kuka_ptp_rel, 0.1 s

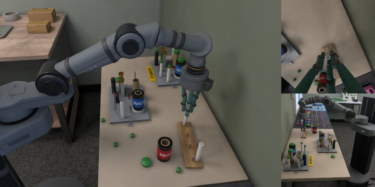R joints 26 10 57 48 -26 90 52, 603 -352 95, 0 0 -100, 92 -40 -1, 21. Torso joints 712. Base. Camera 11 -723 718, 52 58 -62, 75 -66 0

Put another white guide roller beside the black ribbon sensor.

PTP_REL {A1 -0.08, A2 0.20, A3 -0.21, A4 0.52, A5 0.17, A6 -0.41, A7 0.04}
GRIP(21.2)
